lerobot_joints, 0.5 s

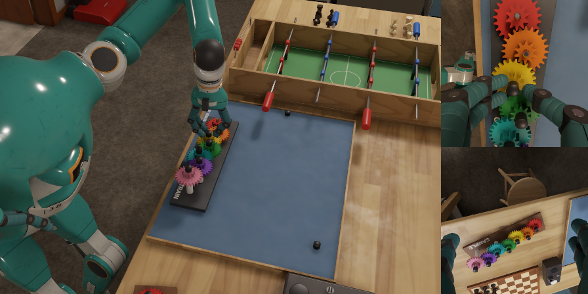R joints 125 110 -53 133 130 -91 -38, 333 -250 251, 16 23 -96, -17 96 20, 126, tips 0 -75 146, 12 74 147, -12 74 147. L joints 85 115 -51 139 -71 82 67, 329 335 88, -3 1 -100, 96 29 -2, 16, tips 0 18 146, 12 -15 147, -12 -16 147. Torso joints 363. Base. Camera 855 -462 952, -38 61 -70, 85 53 0
{"right_j1.pos": 124.6, "right_j2.pos": 110.2, "right_j3.pos": -53.4, "right_j4.pos": 133.4, "right_j5.pos": 129.9, "right_j6.pos": -91.2, "right_j7.pos": -37.9, "right_grip.pos": 100, "right_thumb_x.pos": 0.0, "right_thumb_y.pos": -74.9, "right_thumb_z.pos": 145.6, "right_index_x.pos": 11.5, "right_index_y.pos": 73.6, "right_index_z.pos": 146.7, "right_middle_x.pos": -11.5, "right_middle_y.pos": 73.6, "right_middle_z.pos": 146.7, "left_j1.pos": 85.3, "left_j2.pos": 115.4, "left_j3.pos": -50.6, "left_j4.pos": 139.2, "left_j5.pos": -71.0, "left_j6.pos": 81.5, "left_j7.pos": 66.6, "left_grip.pos": 13, "left_thumb_x.pos": 0.0, "left_thumb_y.pos": 17.9, "left_thumb_z.pos": 146.1, "left_index_x.pos": 11.5, "left_index_y.pos": -15.3, "left_index_z.pos": 147.3, "left_middle_x.pos": -11.5, "left_middle_y.pos": -16.0, "left_middle_z.pos": 147.0, "t1.pos": 362.6, "forward.pos": 0.0, "left.pos": 0.0, "turn_left.pos": 0.0}

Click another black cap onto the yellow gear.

{"right_j1.pos": 124.7, "right_j2.pos": 110.2, "right_j3.pos": -53.3, "right_j4.pos": 133.3, "right_j5.pos": 130.0, "right_j6.pos": -91.3, "right_j7.pos": -37.9, "right_grip.pos": 100, "right_thumb_x.pos": 0.0, "right_thumb_y.pos": -74.9, "right_thumb_z.pos": 145.6, "right_index_x.pos": 11.5, "right_index_y.pos": 73.6, "right_index_z.pos": 146.8, "right_middle_x.pos": -11.5, "right_middle_y.pos": 73.6, "right_middle_z.pos": 146.8, "left_j1.pos": 90.9, "left_j2.pos": 115.8, "left_j3.pos": -54.2, "left_j4.pos": 137.2, "left_j5.pos": -70.0, "left_j6.pos": 82.3, "left_j7.pos": 64.5, "left_grip.pos": 13, "left_thumb_x.pos": 0.0, "left_thumb_y.pos": 16.9, "left_thumb_z.pos": 145.1, "left_index_x.pos": 11.5, "left_index_y.pos": -16.2, "left_index_z.pos": 146.4, "left_middle_x.pos": -11.5, "left_middle_y.pos": -15.5, "left_middle_z.pos": 147.0, "t1.pos": 361.8, "forward.pos": 0.0, "left.pos": 0.1, "turn_left.pos": 0.0}
